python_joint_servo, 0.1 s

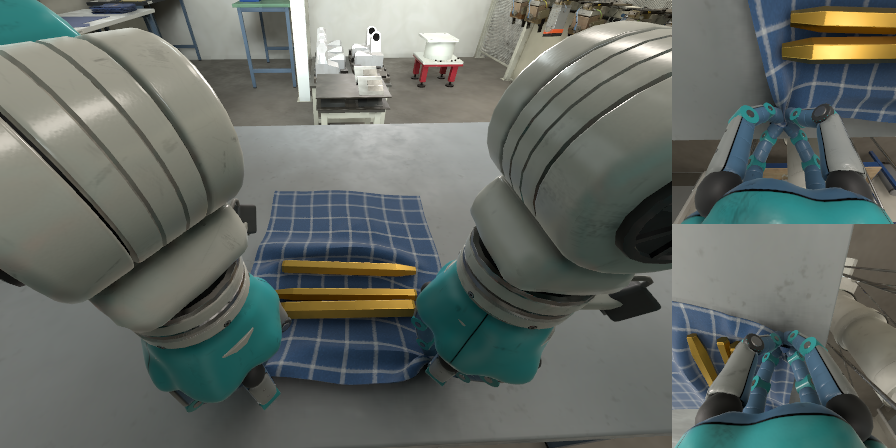R joints 43 27 -72 122 -131 100 133, 251 -83 907, -1 0 -100, -78 62 1, 1, tips 0 -7 124, 6 0 125, 0 8 127, -9 0 126. L joints 67 30 -98 128 -123 78 77, 224 95 907, -1 0 -100, 78 -62 -1, 4, tips 0 9 120, 8 0 119, 0 -8 119, -6 0 118. Torso joints 571. Base. Head 6 45. Camera 157 9 1168, 70 7 -71, 10 -99 0
right.servo_j([0.746, 0.471, -1.261, 2.134, -2.281, 1.746, 2.317])
right.gripper.move(0.001)
right.move_thumb(0.000, -0.007, 0.124)
right.move_index(0.006, 0.000, 0.125)
right.move_middle(0.000, 0.008, 0.127)
right.move_ring(-0.009, 0.000, 0.126)
left.servo_j([1.171, 0.529, -1.702, 2.229, -2.139, 1.368, 1.350])
left.gripper.move(0.004)
left.move_thumb(0.000, 0.009, 0.120)
left.move_index(0.008, 0.000, 0.119)
left.move_middle(0.000, -0.008, 0.119)
left.move_ring(-0.006, 0.000, 0.118)
torso.move(0.571)
base.move(0.000, 0.000, 0.000)
head.move(0.105, 0.784)

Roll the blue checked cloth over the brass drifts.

right.servo_j([0.742, 0.474, -1.260, 2.138, -2.285, 1.742, 2.322])
right.gripper.move(0.000)
right.move_thumb(0.000, 0.021, 0.102)
right.move_index(-0.032, 0.000, 0.088)
right.move_middle(0.000, -0.036, 0.087)
right.move_ring(0.031, 0.000, 0.088)
left.servo_j([1.171, 0.528, -1.702, 2.228, -2.138, 1.368, 1.349])
left.gripper.move(0.000)
left.move_thumb(0.000, -0.008, 0.107)
left.move_index(-0.018, 0.000, 0.098)
left.move_middle(0.000, 0.017, 0.099)
left.move_ring(0.016, 0.000, 0.100)
